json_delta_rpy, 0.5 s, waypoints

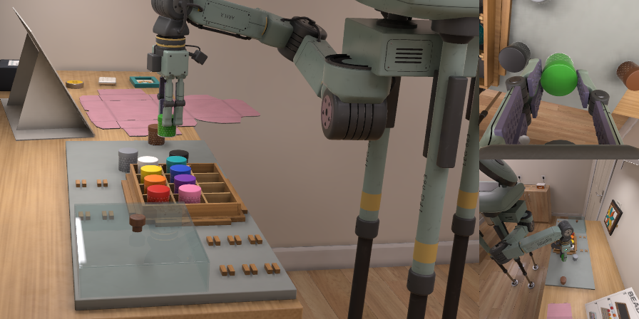R 562 -239 127, 1 0 -100, 26 -97 0, 40. Base. Camera 816 1448 576, -23 -92 -30, -97 22 6

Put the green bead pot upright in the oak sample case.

{"arm": {"position": {"x": -53.6, "y": 135.2, "z": 5.9}, "rotation": {"roll": 0.1, "pitch": 0.5, "yaw": 21.9}, "grip": 0.26}, "base": {"forward": -0.1, "left": 0.0, "turn_left": 0.0}}
